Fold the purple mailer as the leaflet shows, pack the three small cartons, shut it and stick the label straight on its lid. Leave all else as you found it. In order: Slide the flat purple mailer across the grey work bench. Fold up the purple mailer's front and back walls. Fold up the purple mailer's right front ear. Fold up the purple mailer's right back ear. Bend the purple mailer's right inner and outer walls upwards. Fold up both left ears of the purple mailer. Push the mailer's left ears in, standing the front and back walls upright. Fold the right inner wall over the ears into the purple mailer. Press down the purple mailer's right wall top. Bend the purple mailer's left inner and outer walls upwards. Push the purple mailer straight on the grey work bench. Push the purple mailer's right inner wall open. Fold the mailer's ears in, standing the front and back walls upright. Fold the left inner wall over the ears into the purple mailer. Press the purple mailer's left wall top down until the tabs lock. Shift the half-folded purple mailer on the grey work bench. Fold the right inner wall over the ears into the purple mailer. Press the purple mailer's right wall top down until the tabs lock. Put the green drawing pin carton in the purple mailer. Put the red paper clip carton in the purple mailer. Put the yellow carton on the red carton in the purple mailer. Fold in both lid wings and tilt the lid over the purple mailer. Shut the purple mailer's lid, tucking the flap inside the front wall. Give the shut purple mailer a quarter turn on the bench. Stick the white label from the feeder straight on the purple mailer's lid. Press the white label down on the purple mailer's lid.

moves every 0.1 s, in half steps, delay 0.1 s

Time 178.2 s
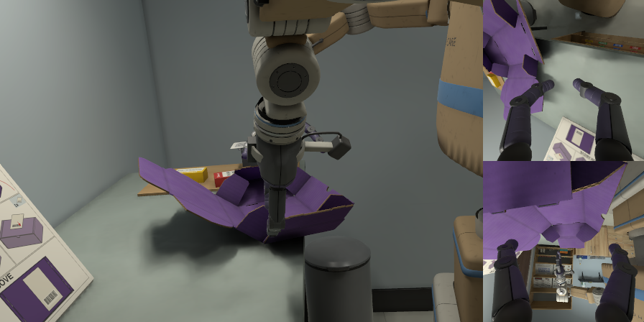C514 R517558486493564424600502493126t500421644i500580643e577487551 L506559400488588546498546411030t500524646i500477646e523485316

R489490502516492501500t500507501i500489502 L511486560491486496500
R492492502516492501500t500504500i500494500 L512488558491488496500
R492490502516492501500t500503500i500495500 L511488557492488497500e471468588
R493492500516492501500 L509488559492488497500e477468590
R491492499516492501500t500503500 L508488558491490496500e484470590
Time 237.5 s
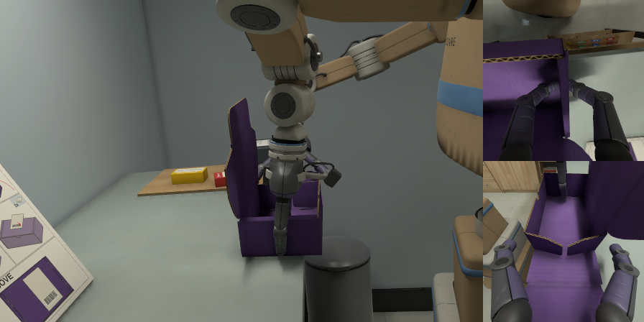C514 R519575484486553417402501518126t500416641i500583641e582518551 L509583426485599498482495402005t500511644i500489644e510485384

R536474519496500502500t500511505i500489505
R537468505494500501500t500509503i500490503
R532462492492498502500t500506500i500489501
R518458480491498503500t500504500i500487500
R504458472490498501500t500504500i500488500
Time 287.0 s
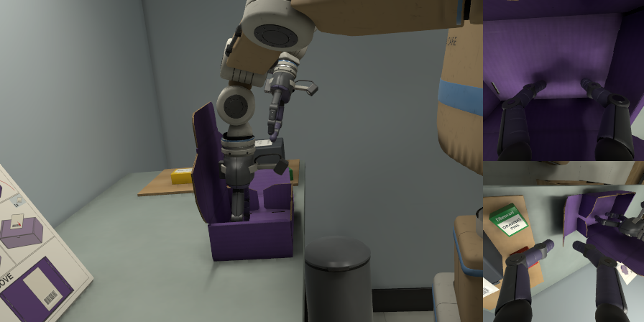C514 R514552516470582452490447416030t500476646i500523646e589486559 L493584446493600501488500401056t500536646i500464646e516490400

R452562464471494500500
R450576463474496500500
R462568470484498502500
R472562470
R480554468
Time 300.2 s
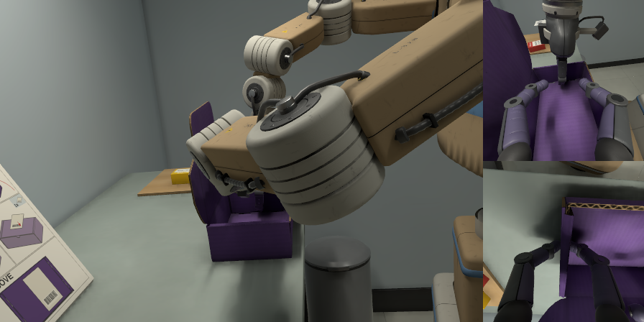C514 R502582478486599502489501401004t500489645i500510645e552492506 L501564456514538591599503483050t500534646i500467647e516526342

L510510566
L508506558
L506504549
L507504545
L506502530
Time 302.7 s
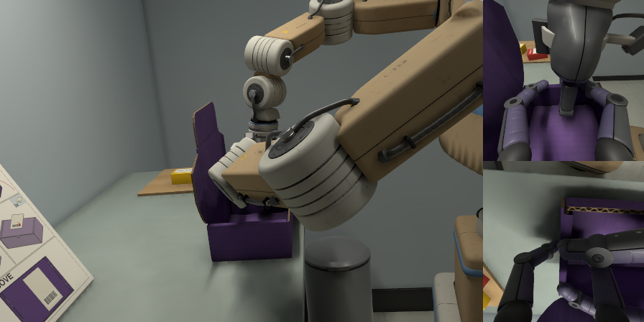C514 R502582478486599502489501401008t500488645i500512646e552492506 L503570475511530595599500488050t500534646i500468647e518534359

hold
Rt500498500i500502500 L503538495
Rt500497500 Li500497501
Rt500497501
Ri500501501
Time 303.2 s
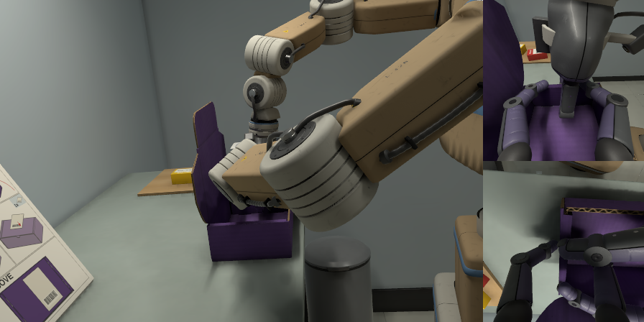C514 R502582478486599502489501401016t500484645i500517646e552492506 L503570475512530595599500488050t500534646i500468646e518534359

Lt500498500i500496501
hold
R502498504
R501498506
hold
Lt500498501
hold
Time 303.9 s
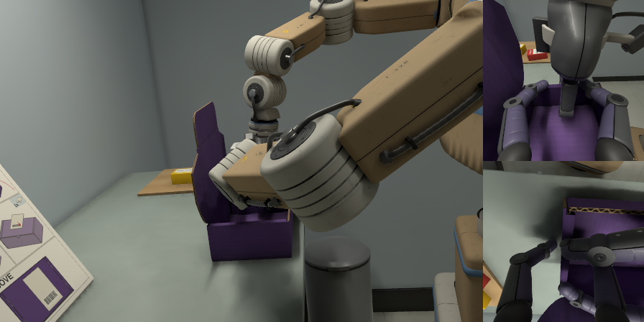C514 R502582478486599502489501401019t500482646i500518647e552492506 L503570475512530595599500488050t500534646i500467646e518534359

hold
R504494501498500499500t500497500i500503500 Li500496501
R504484501498500496500
R504462501
R504442501499500497500 Lt500499500
R505432503
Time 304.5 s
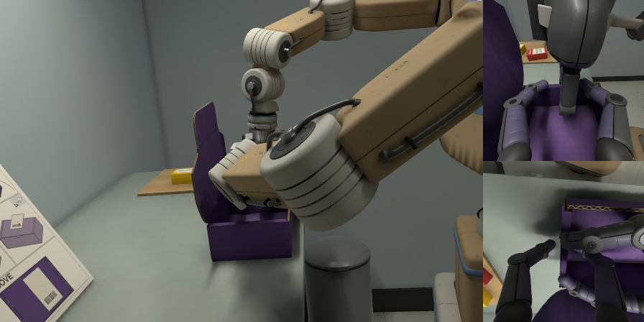C514 R503577478488599501489500401025t500479646i500520647e552490506 L503570475512530595599499488050t500533647i500467647e518534359

R504432505499500497500e506452502
R503450517e508454505
R505474525
R506498523 Lt500499500i500495502
R503512514
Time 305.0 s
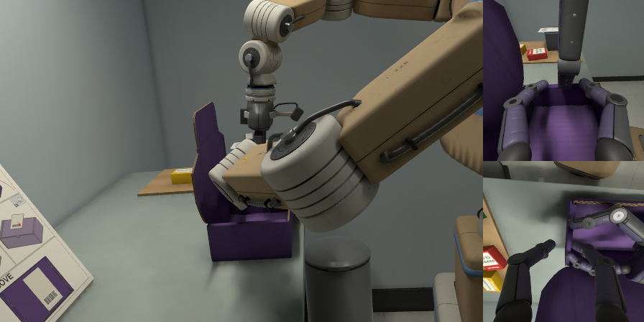C514 R504566482489599501489500401025t500479646i500521647e554480510 L503570475512530595599500488050t500534646i500467647e518534359

R501520506 Li500495501
R501518503
R502516504i500501500
R502512504501502498500i500502501 Lt500499500
L502536494
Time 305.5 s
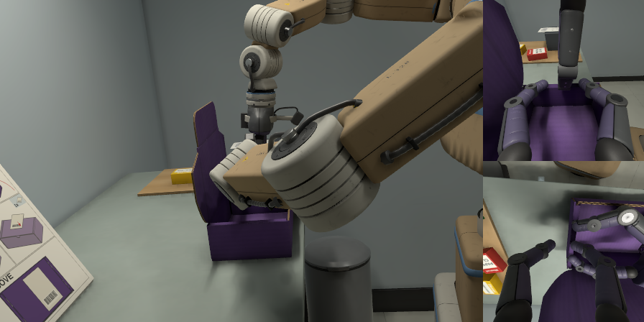C514 R504568482489599500489499401024t500479646i500519645e553481510 L503570475512530595599500488050t500533646i500467647e518534360

Ri500503502
Ri500503503
Ri500504503
R502508504 Li500496500
R502496504i500505504
R502486501i500504503
R502486487t500505499i500496499
R499496476t500511497i500484494 Lt500499500
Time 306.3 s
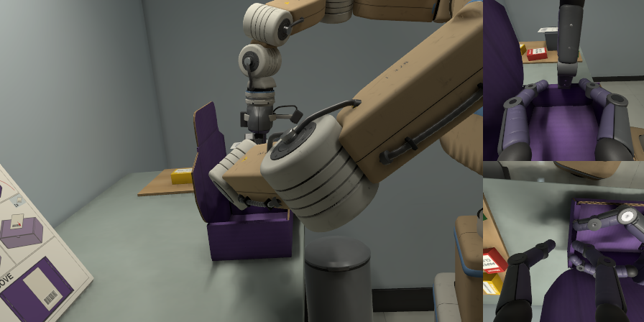C514 R504567482490599501488500401028t500479646i500523648e553481510 L503570475512530595599499488050t500534646i500467647e518534359

R498526477501500503500t500514495i500479492
R498556489t500503501i500497501
R499574497499500504500t500499502i500502503
R501584506501500506500t500496503i500506505
R499556504t500504499i500495499
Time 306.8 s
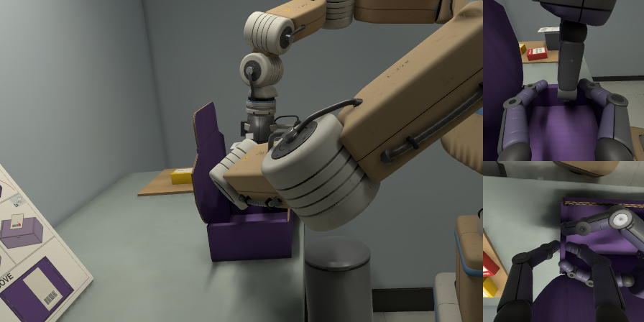C514 R503575478488599501488500401009t500487645i500512645e552486506 L503570475512530595599500488050t500533646i500466647e518534360

R502516501t500506498i500491497
Rt500507498i500490497 Lt500499501
Rt500506498i500490496
Rt500507497i500489495 L503534495
Rt500508497i500487495 L503526495
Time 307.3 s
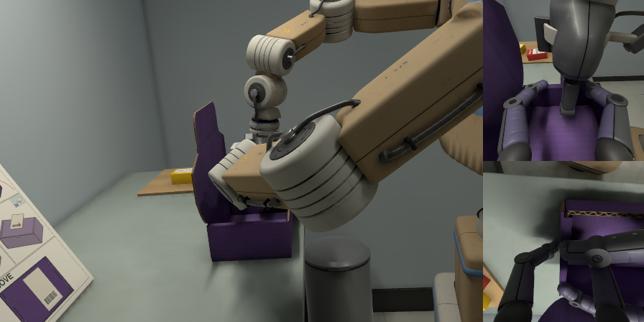C514 R503582478486599502488500401005t500489645i500511645e552491506 L503570475512530595599499488050t500533646i500467647e518534359

Rt500509496i500486494 L504516498
Rt500510496i500485494 L504506498
R503498502i500483493 L503496499
Rt500511495i500482492 L502482497
Rt500508496i500486494 L502470494i500498500
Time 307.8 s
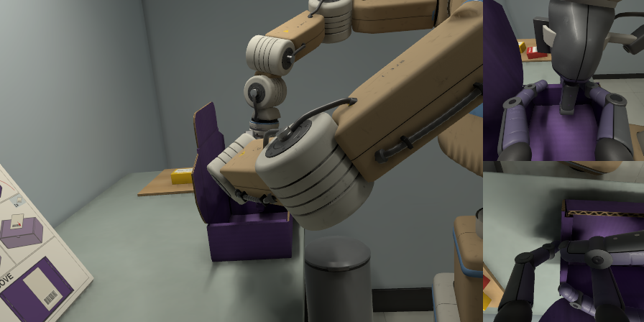C514 R503582478486599501488500401004t500490645i500511645e552491507 L503569475511533594599500488052t500533647i500465647e517533359

Rt500503499i500495498 L503474495t500501500i500501500
Rt500499500i500501500 Li500503500
Rt500497500i500504500
Rt500495500i500505500
Rt500493500i500507500
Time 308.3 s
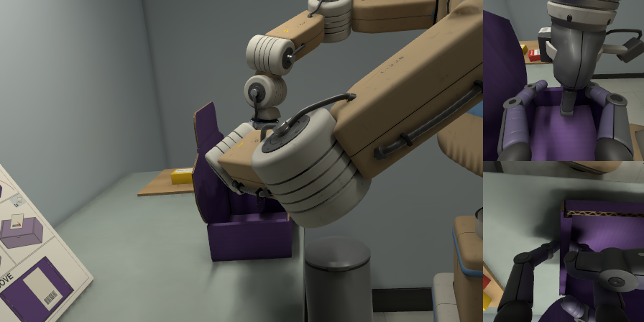C514 R503582478486599502488500401011t500487645i500514646e552491507 L503566474511534594599500489052t500534647i500466647e516532357

Ri500506501
Rt500496501i500503501
Ri500501501
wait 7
L503498502
hold
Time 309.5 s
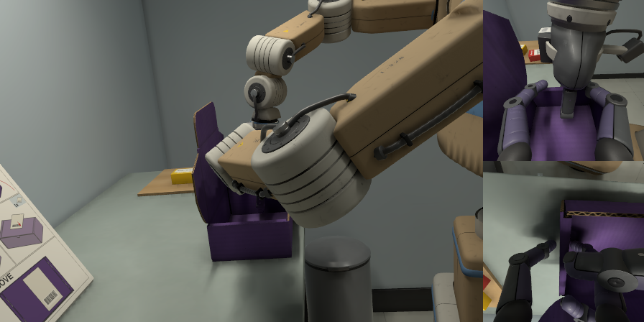C514 R503582478486599502488500401022t500480646i500519647e552491507 L503566474511534594599500488051t500534647i500466647e516532357

hold
hold
R504462501t500499500i500501500 L500490464
R504426501t500495500i500506500 L498484427498498499500t500493500i500507500
R506408502t500483500i500518500e508440505 L502478401t500487500i500513500e506478411
R508412510500506500500t500479500i500522500e510444507 L507474395497502501500t500487500
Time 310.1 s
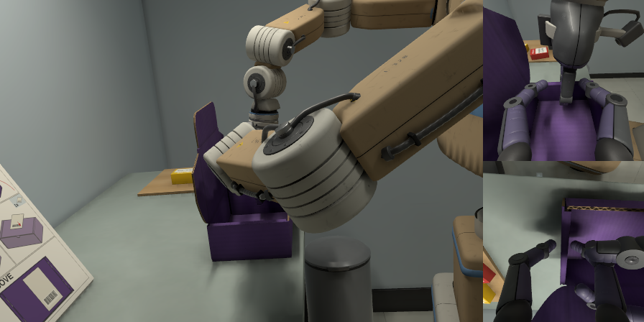C514 R503576478486599501488500401024t500479646i500520647e552486508 L502565468510534593599500489049t500533647i500467647e517531350

R514436538500524500500e514458523 L508470393496508507500t500495498i500507498
R520462565500542500500e516468537 L508470396493514514500t500485494i500522492
R524480580500552500500e518478545 L507474409486526525500t500494498i500509497
R526484584500556500500e519480544 L506476421480536535500t500485496i500519493
R526488584499556497500e520486542 L503480433477540540500t500506503i500493504
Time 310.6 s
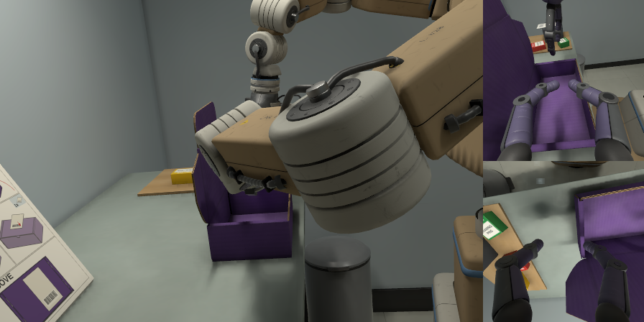C514 R507561491486599506458500409066t500458646i500541647e558474519 L504558439516543589597512477008t500513643i500489643e519516326

R526488581499556497500e521486538 L503482440477540540500i500491504
R525488583500556500500e522484536 L503482444475542541500
R526486584500556500500 L504482446474542540500
R527488582500556500500 L504484450474540540500
R526488584501558498500e520490528 L502486449475540541500
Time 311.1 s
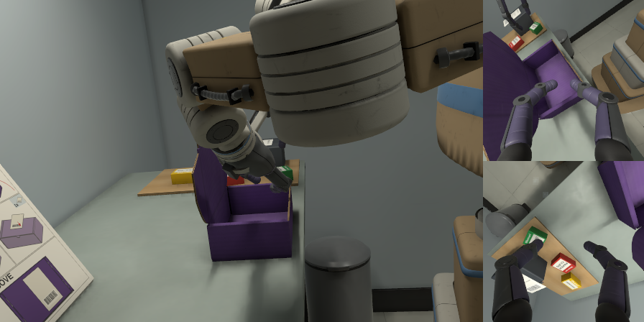C514 R512558510491599510423499436067t500458646i500541647e563471528 L505555424524564573577533445021t500519646i500482646e517504325

R524488580501556498500e519488522 L499488450475540541500
R522486576500552500500e518494524 L499488447473542542500
R516492549500532500500 L499490450474540540500
L497492450475540541500
L495494449475540541500e500446507
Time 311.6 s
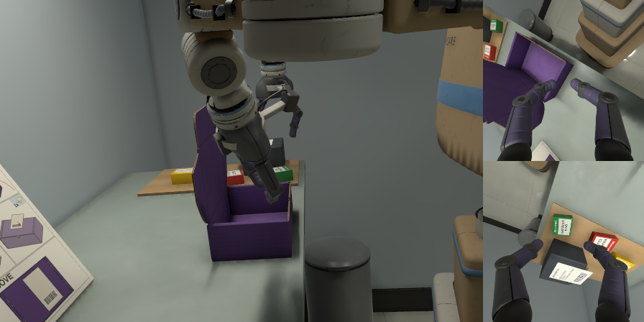C514 R517556530497599513403500477067t500458646i500542647e569469536 L504553409516587547534540415022t500519646i500481646e515491327

L495494449474538540500e503436507
L497494457477532535500e505446508
L499494466481528528500e503466502
L499496473487520520500e504474501
L499496480491514513500e503482502
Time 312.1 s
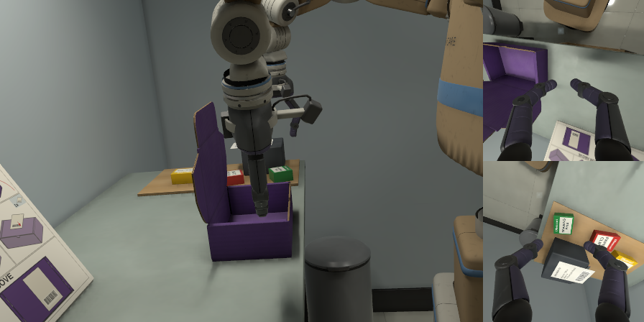C514 R517556530497599513403500477067t500458646i500542647e568469536 L502553398499596529498529404022t500519646i500481646e517480327

L502498489495508508500e502484504
L503498495497504505500e501488506
hold
hold
hold
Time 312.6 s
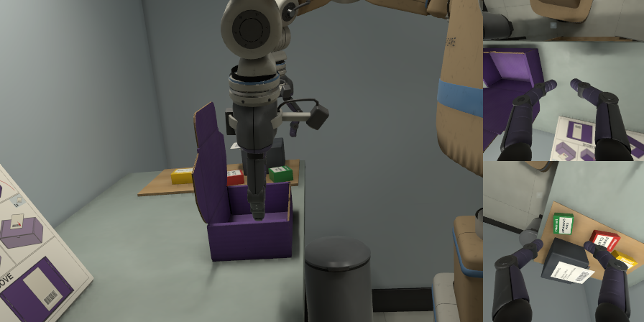C514 R517556530497599513403500477067t500458646i500542647e568469535 L502553395494597525489524403022t500519646i500481646e518477326

R503536502502504501500
R502576504502508501500
R504592505
R501588506500504500500
R502568504
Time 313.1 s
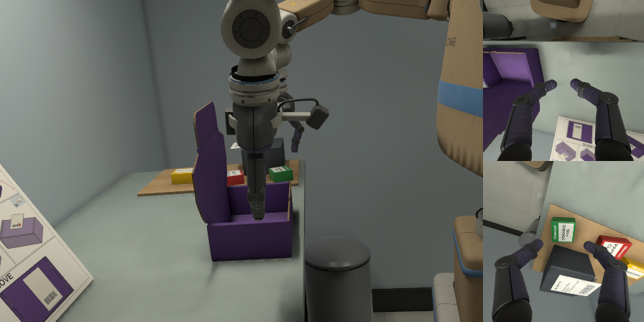C514 R517569530497599514402500480067t500458646i500542647e566477536 L502553395494597525489524403022t500519646i500481646e518477326

R503550502
R503522499
hold
R503498499
Rt500505500i500495500
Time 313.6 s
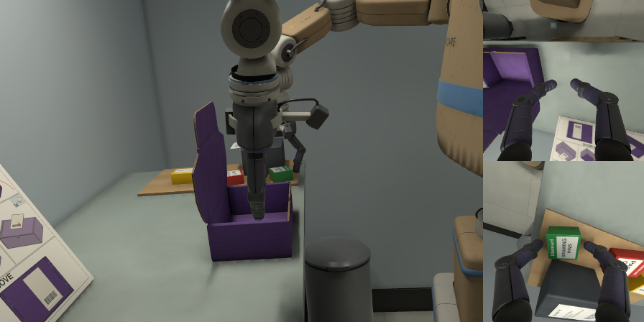C514 R517580531498599514402500481067t500458646i500542647e564484536 L502553395494597525489524403022t500519646i500481646e518477326

hold
Rt500505500i500495500
Rt500505500i500495500
Rt500505500i500495500
Rt500505500i500495500
Rt500505500i500495500
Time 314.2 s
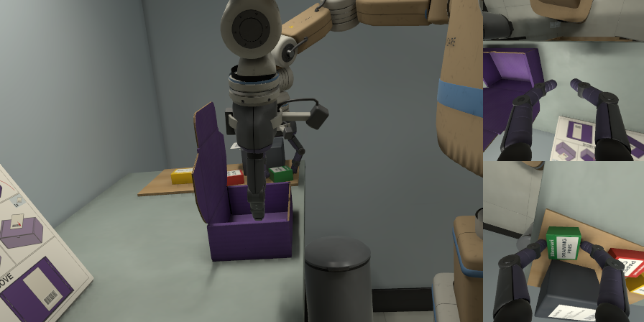C514 R517580531497599514402500481053t500466646i500535647e564484536 L502553395494597525489524403022t500519646i500481646e518477326

Rt500505500i500495500
Rt500501500i500499500
Rt500504499i500493499
Rt500508498i500487497
Rt500511497i500484496
R503494499
R503484499t500511497i500484496
R503470499
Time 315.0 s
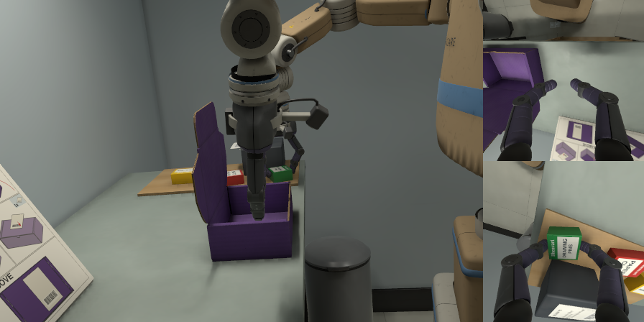C514 R517580530497599514402500481045t500470646i500531647e564484536 L502553395494597525489524403022t500519646i500481646e518477326

R504448498e505464496
R505432496
R503428495
R503442495500500500500
R503456495
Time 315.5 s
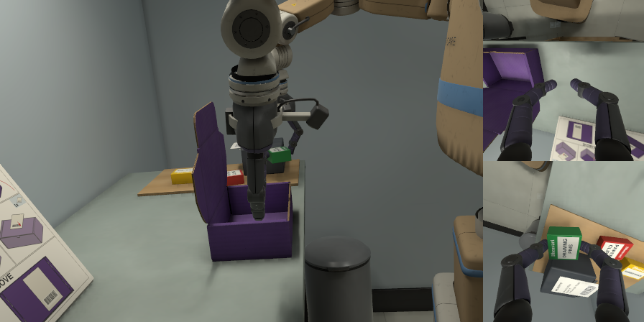C514 R517566530497599514402500481045t500470646i500531647e566476536 L502553395494597525489524403022t500519646i500481646e518476326

R504468498
R504480498
R503488499
hold
hold
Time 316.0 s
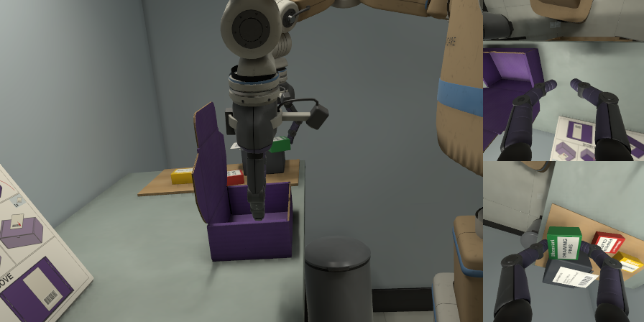C514 R518560529497599514402500481045t500470646i500531647e567472536 L502553395494597525489524403022t500519646i500481646e518477326

hold
R507492459500482500500
R508486419500464500500
R509482398500456500500e485480464
R508482396500454500500e480480454
R509482398500454500500e481482452
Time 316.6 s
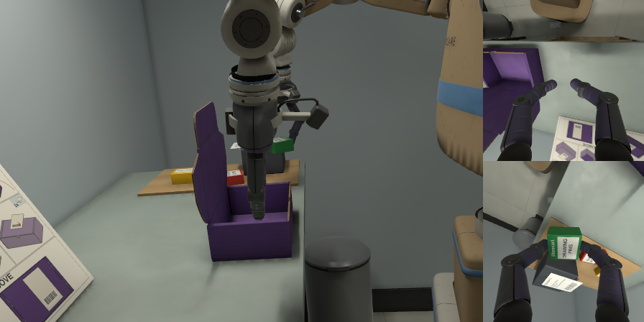C514 R518558516494599514408500461045t500470646i500531647e566469532 L502553395494597525489524403022t500519646i500481646e518477326

R508482400498454499500e481486449
R509484398498454499500e482486447
R508484403498456499500
R508484414500462500500
R506486428500468500500
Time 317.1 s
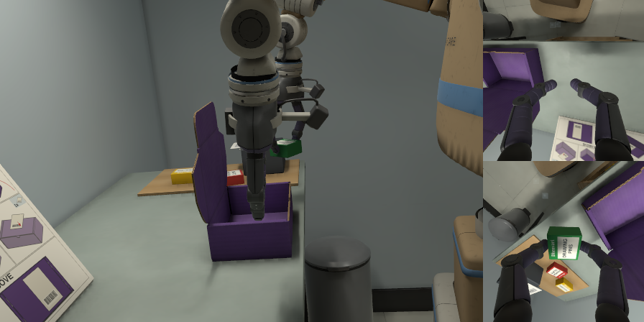C514 R520554490490599510431500428045t500470646i500531647e561464519 L502553395494597525489524403022t500519646i500481646e518476326

R506490451498478499500
R505492467498484499500
R503494481
R504496491499496502500
hold
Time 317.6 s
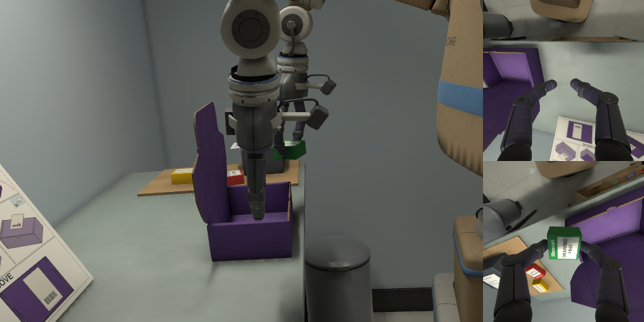C514 R520552477488599508446501416045t500470646i500531647e560463511 L502553395494597525489524403022t500519646i500481646e518476327

hold
R502498501
hold
B500500501
B501499508
B502497522
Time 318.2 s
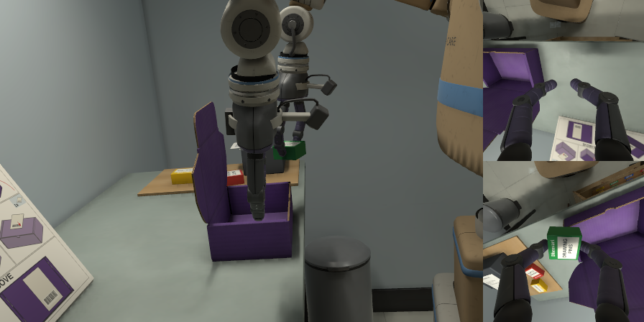C514 R520552476488599508447500415045t500470646i500531647e559463510 L502553395494597525490524403022t500519646i500481646e518476326

B503494538
B503492552
B504490563
B505490570
B506489575
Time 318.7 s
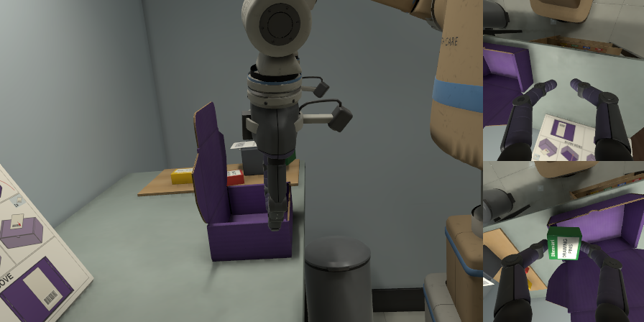C514 R514552466487599506459500409045t500470646i500531647e547463506 L507553383491597524503524403022t500519646i500481646e533476318

B506489574
B505490568
B504491560
B503493546
B503495533
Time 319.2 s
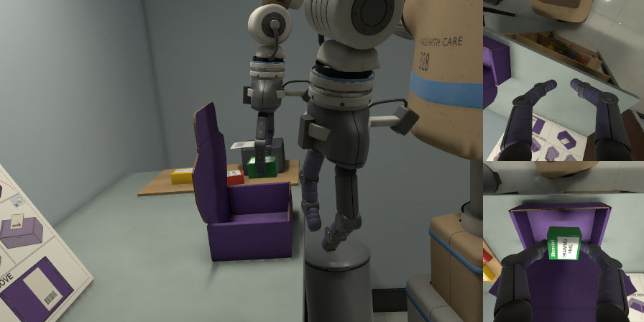C514 R505552448486599503483500401045t500470646i500531647e528463494 L519553365485597521527524407022t500519646i500481646e561477308

B502497516
hold
hold
hold
hold
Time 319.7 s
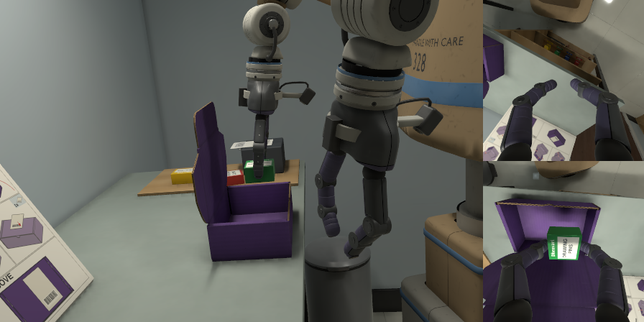C514 R504552443486599502489500401045t500470646i500531647e524463491 L523553362484597520533524409022t500519646i500481646e567476307

hold
R504534505500502500500
R507572507
R507586504498502499500
R505580503
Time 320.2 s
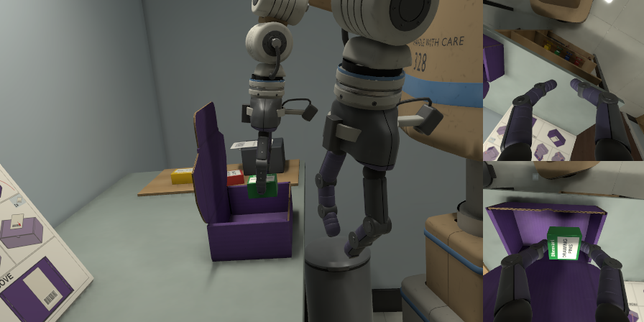C514 R505562444486599502488500401045t500470646i500531647e522468490 L523553362484597520533524409022t500519646i500481646e567476307

R503574502
R503566502
R503550502
R501534503e498520492
R502516501
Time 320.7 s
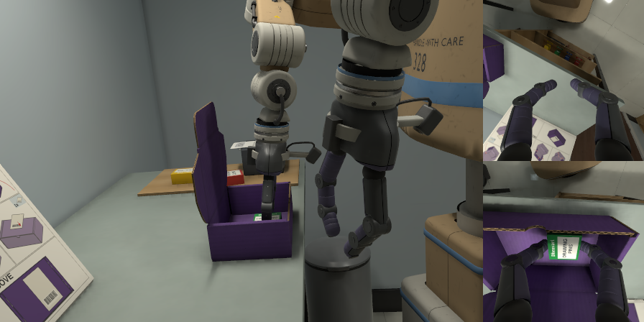C514 R505579444486599502488500401045t500470646i500531647e519481488 L523553362484597520533524409022t500519646i500481646e567476307

R503506502
R503500502
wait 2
Rt500505499i500491498
Rt500501500i500499500
Rt500498500i500502500
Rt500496500i500504500
Rt500494500i500505500
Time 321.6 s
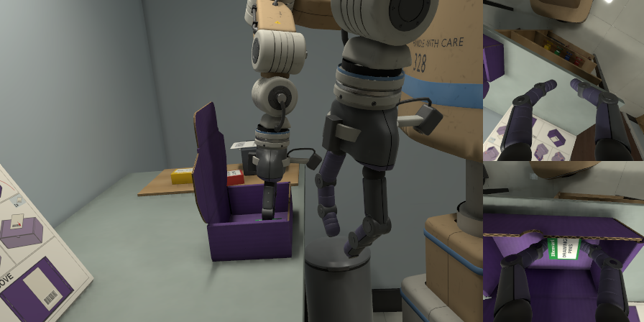C514 R505581443486599501488500401047t500469646i500533647e519482488 L523553362484597520533524409022t500519646i500481646e567477307

Rt500495500
Rt500497500i500502500
hold
hold
hold
R502460501
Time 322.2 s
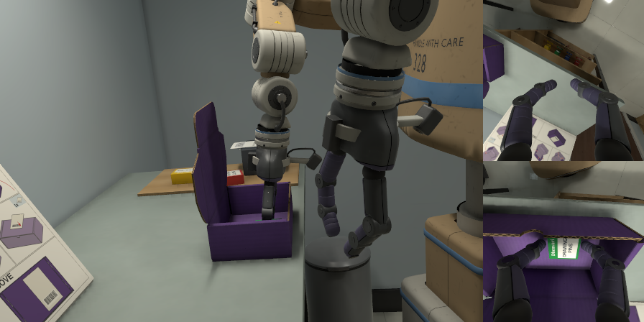C514 R505581443486599501488500401057t500463646i500537647e519482488 L523553362484597520533524409022t500519646i500481646e567477308

R502424504
R502404516
R503412533503498499500t500494500i500506500
R501434565503496499500t500493500i500507500
R499460597501494498500e503466590
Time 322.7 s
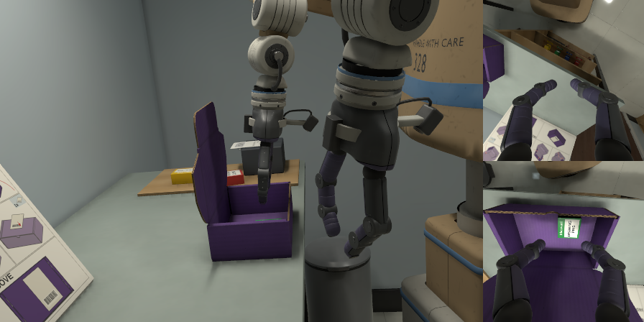C514 R505563448486599502489500401062t500460646i500539647e521471493 L523553362484597520533524409022t500519646i500481646e567477307

R498480613500494500500t500497500e505478606
R499488614500494500500e510490605
R498490616501494498500e518496607
R496490612501494498500e526498603
R496490612501494498500
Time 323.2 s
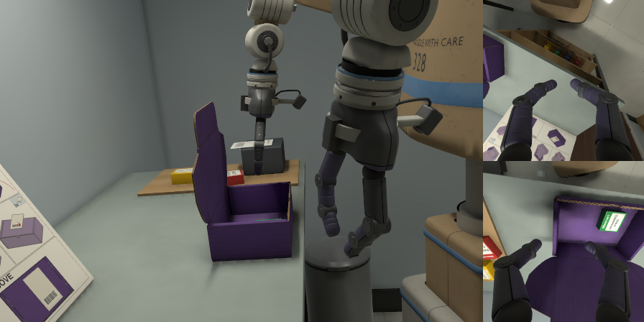C514 R504558476486599500494499400071t500456646i500543647e523465520 L523553362484597520533524409022t500519646i500481646e567477307

R491490616501494498500
R486492613503494499500
R480494611502494501500
R472494608502492501500e543516569
R464496606500492500500e539514554
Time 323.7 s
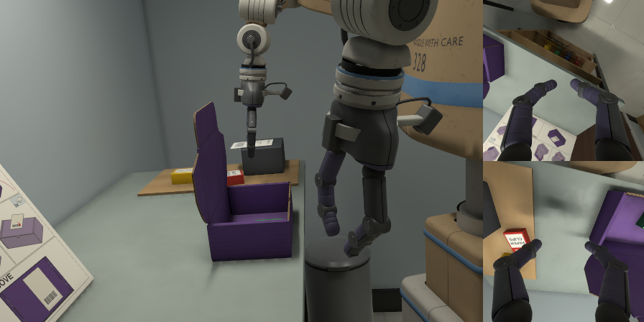C514 R500557505486599499500499400071t500456646i500543647e534468546 L523553362484597520533524409022t500519646i500481646e567477307

R460498605502494501500e531514540
R458498601502494501500
R462496587502494501500
R467496572502496501500
R478498552
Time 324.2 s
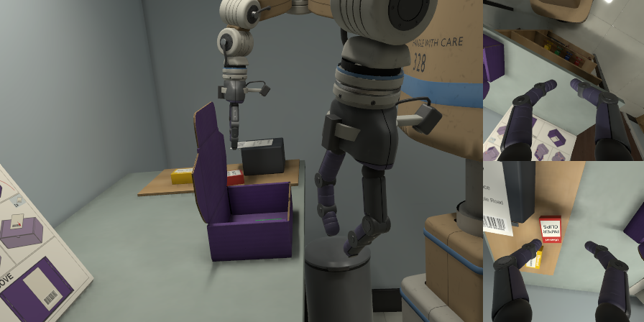C514 R489557530487599498506499400071t500456646i500543647e543472558 L523552362484597519533524409022t500519646i500481646e567477307

R485498533503498502500
R492496519
R496496509
hold
R502498501500500500500
